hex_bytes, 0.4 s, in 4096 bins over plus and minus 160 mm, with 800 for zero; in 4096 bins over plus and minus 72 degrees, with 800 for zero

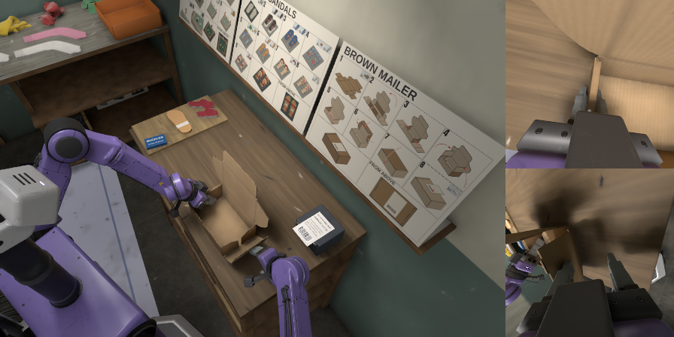R 10 996 432, -36 79 50, 46 62 -64, 64. L -167 1039 691, 43 83 35, 58 4 -81, 14. Base. Camera 1884, -1 78 62, 100 1 0

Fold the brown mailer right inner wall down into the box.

8065679798518027FE521800800800800800800E4B800800800
